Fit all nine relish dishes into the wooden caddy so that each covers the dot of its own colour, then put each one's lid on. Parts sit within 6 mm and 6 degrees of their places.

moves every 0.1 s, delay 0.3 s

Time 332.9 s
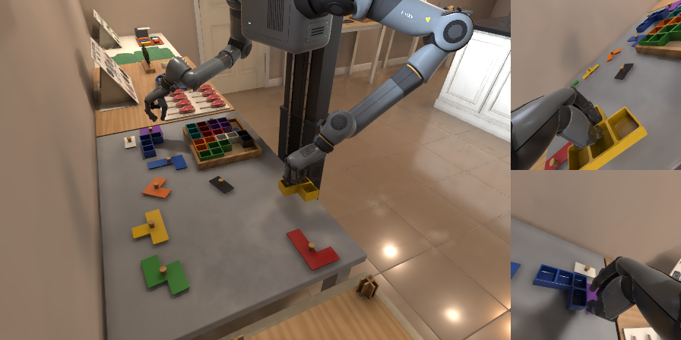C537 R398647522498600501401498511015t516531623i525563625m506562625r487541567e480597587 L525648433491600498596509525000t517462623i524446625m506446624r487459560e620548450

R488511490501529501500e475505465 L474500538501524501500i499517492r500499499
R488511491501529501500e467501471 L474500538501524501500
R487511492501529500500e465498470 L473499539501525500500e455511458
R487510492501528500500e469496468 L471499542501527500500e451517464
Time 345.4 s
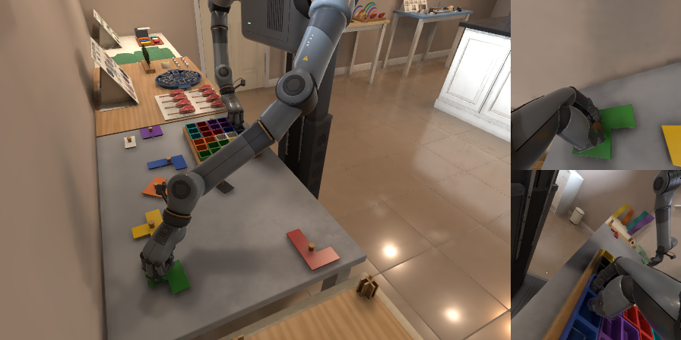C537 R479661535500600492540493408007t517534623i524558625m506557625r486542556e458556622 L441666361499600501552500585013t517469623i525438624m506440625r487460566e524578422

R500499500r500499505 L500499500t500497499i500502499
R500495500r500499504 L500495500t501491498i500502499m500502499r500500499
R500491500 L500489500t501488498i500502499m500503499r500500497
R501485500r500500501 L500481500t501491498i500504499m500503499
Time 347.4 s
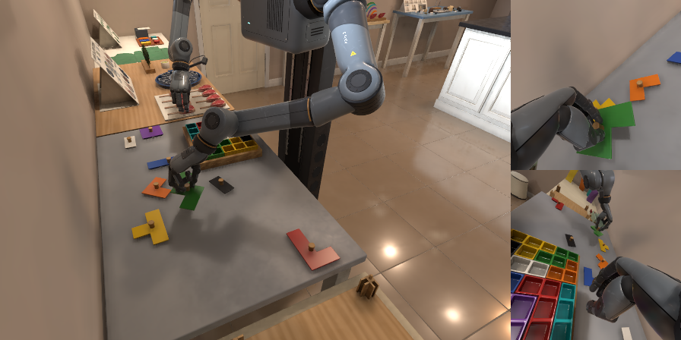C537 R424634520499600498490498400016t516531623i525562625m506562625r487540567e430526609 L450643422498600500597502524009t517467623i524442624m506441624r487458557e560571411

R456498489501512500500 L509501561500523500500
R467499492501509500500 L509500561501523500500e488501500
R478499494500506500500 L510500561501523500500e484501500
R488499497500503500500 L510500561501522500500e481503501
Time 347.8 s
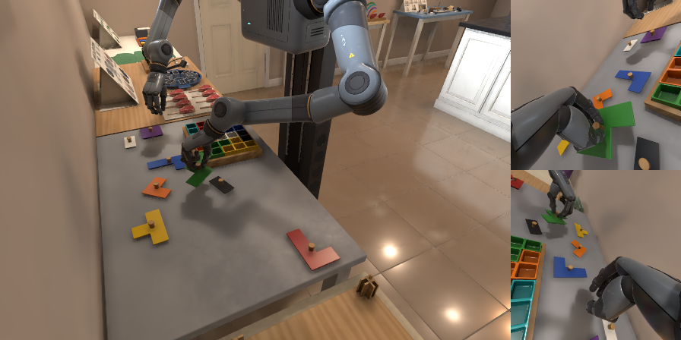C537 R404633514500600499473499404016t516531623i525562625m506562625r487540567e426529605 L453643446498600500600502495009t517467623i524442624m506441624r487458557e560571411

L509501559501522500500
L508502554501520500500
L507503547501517500500
L506506534501513500500
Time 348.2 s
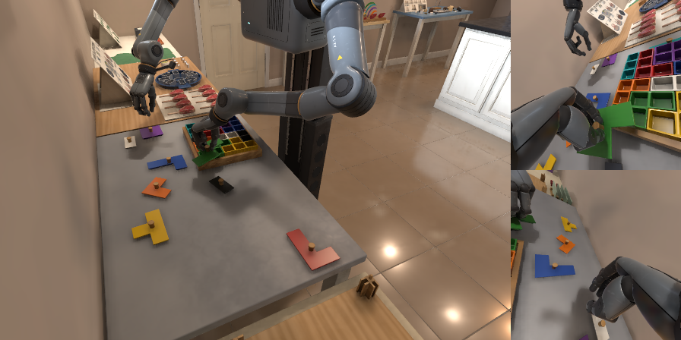C537 R396633512501600500465500406016t516531623i525562625m506562625r487540567e423532602 L457644472498600502592503462008t517467623i524442624m506441624r487458557e553572412

L504508521501508501500
L502506509500504501500
L501503502500501500500
hold
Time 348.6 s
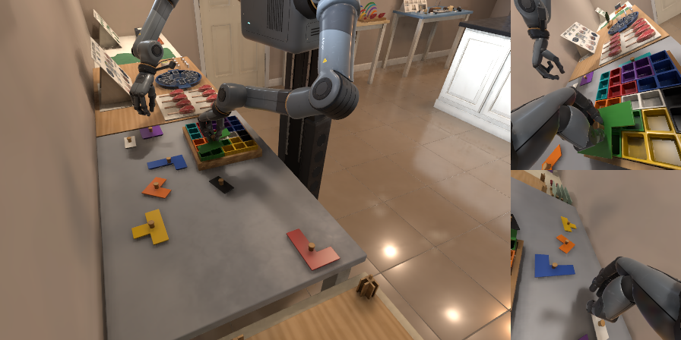C537 R396633512500600500465500406016t516531623i525562625m506562625r487540567e423532602 L460646490498600503581504442008t517467623i524442624m506441624r487458557e544576414

L500500500
hold
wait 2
L500500501497501501500
L499500501494502502500
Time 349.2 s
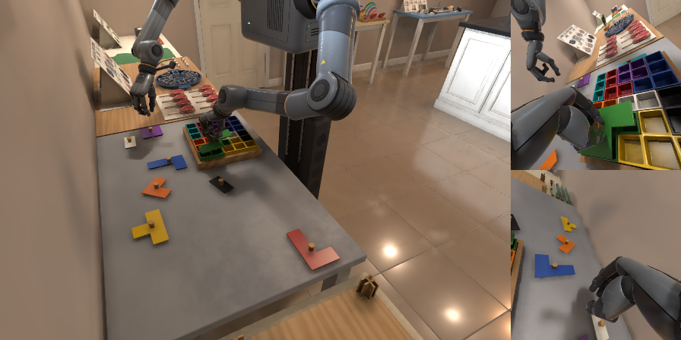C537 R396633512500600500465500406016t516531623i525562625m506562625r487540567e423532602 L460647491497600503580504440008t517467623i524442624m506441624r487458557e544577415

L499501502494503502500
L499501502494503502500
L500505501
L501509500
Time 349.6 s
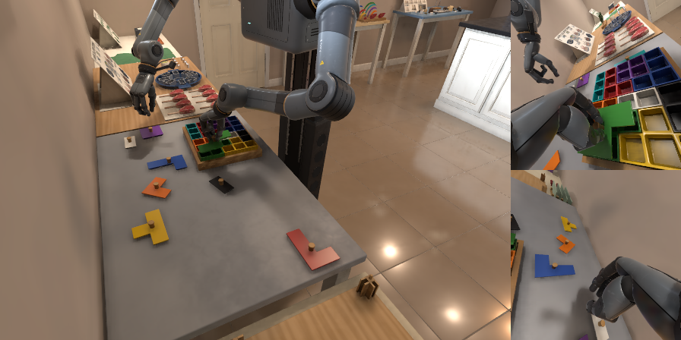C537 R396633512500600500465500406016t516531623i525562625m506562625r487540567e423532602 L460647491495600498579502439008t517467623i524442624m506441624r487458557e543577416

L501510500499500500500i499507498m500508496r500499500
L500509500
L500508500
L500507500
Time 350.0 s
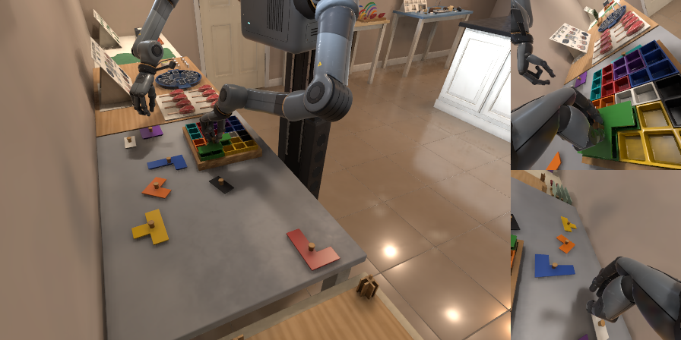C537 R396633512500600500465500406016t516531623i525562625m506562625r487540567e423532602 L460650492494600493578500437008t517467623i524442624m506441624r487458557e542579418

L500506500
L500505500
L501503500
hold
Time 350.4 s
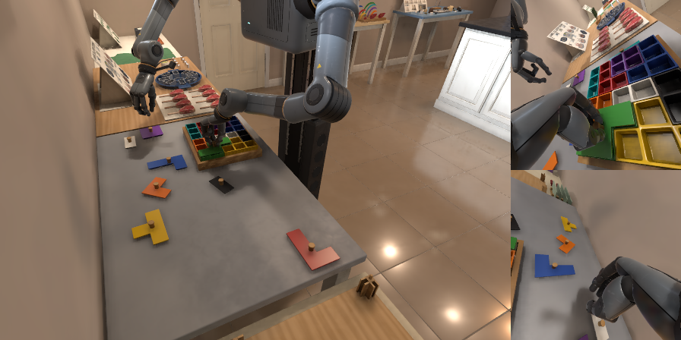C537 R396633512500600500465500406016t516531623i525562625m506562625r487540567e423532602 L460654492494600493578500437008t517467623i524442625m506441623r486457557e542580419

hold
hold
Lt500493498i500504499m500504499
L500500500t500500501i500500501m500501500
Lt500501500i500499500m500499500
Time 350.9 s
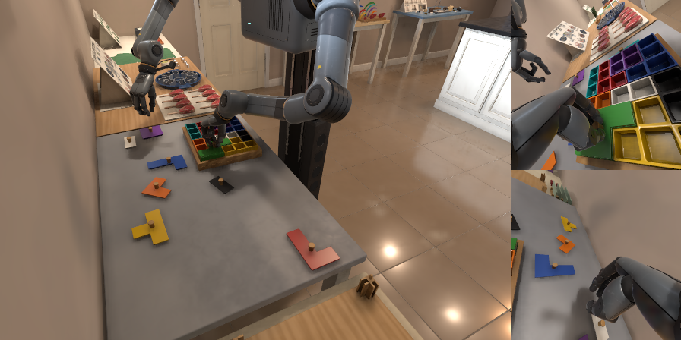C537 R396633512500600500465500406016t516531623i525562625m506562625r487540567e423532602 L460654492494600493578500437009t517468624i524442625m506441624r486457557e542581419

Lt500501500i500498500m500498500
Lt500501499i500498499m500498499
L500499500t500502500i500497500m500497500
L500496500t500508500i501489500m500491501r500501504
L500491500r500501505
L500485500r500501505
L498481498501499500500m500498500r500501505e497491492
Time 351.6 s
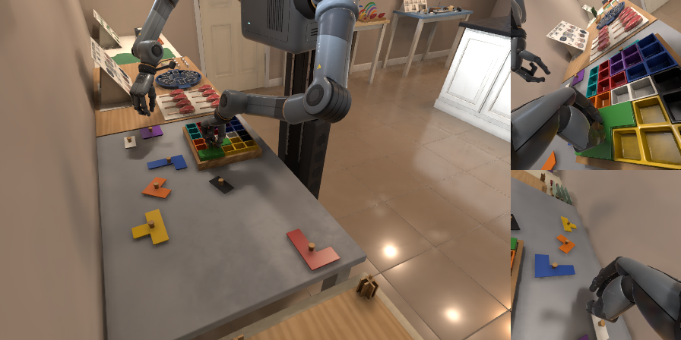C537 R396633512500600500465500406016t516531623i525562625m506562625r487540567e423532602 L460654492494600493578500437014t517469623i525440625m506438623r486457557e542581419

L488484488501492500500m500499500r500501504e497493494
L477489476501484499500m500499500r500501504e499499499
L467494466502478499500e499504504
L462497461502474499500e496507508
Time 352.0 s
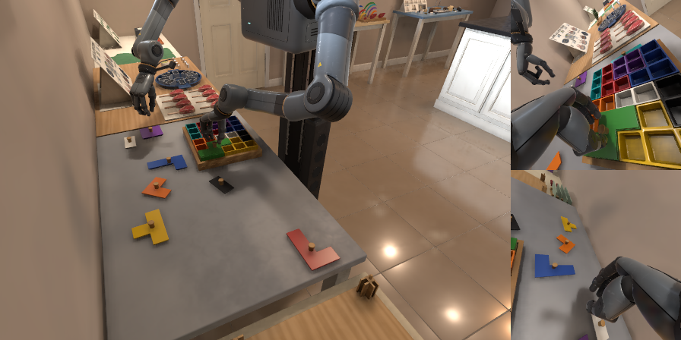C537 R396633512500600500465500406016t516531623i525562625m506562625r487540567e423532602 L459648491494600493578500437030t517476623i526430625m506430624r487458563e542578417

L460498459502472499500e493509510
L460499460502472500500e490510512
L460500459501472500500e486510514
L460501459501472501500e482509515
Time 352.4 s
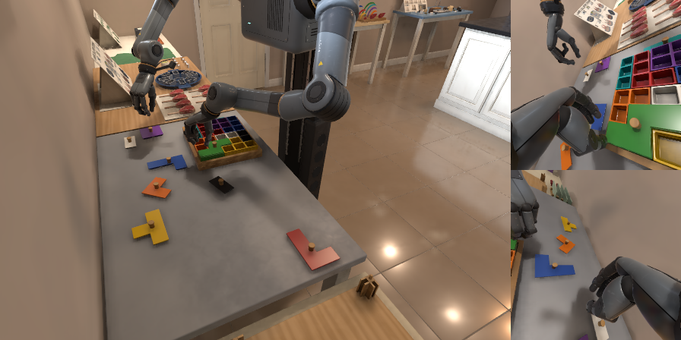C537 R396633512500600500465500406016t516531623i525562625m506562625r487540567e423532602 L447645478498600495593500464031t517477623i526430625m506429624r487459567e541579418

L460504459501473501500
L462509461501474501500
L469517468501478501500
L478523476501484502500
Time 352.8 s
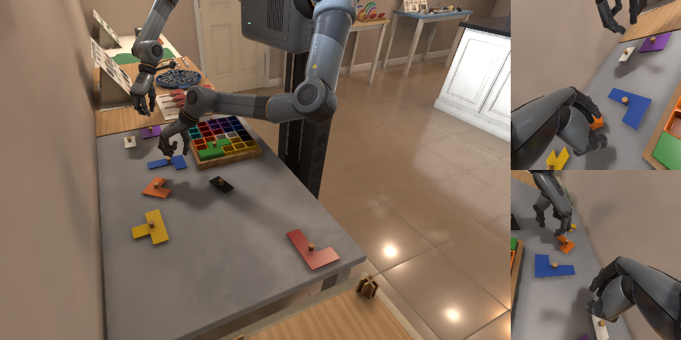C537 R396633512500600500465500406016t516531623i525562625m506562625r487540567e423532602 L427646458501600498600500510031t517477623i526430625m506429624r487459567e532584425

L487523486501491502500
R501500500 L494519494501496501500
L499512498501498501500
L500505500
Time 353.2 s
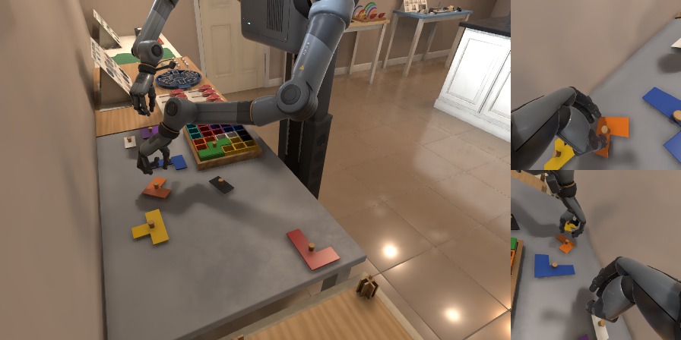C537 R396633512500600500465500406016t516531623i525562625m506562625r487540567e423532602 L416652446501600500593499536031t517477623i526430625m506429624r487459567e525586432

L500502500
hold
hold
hold
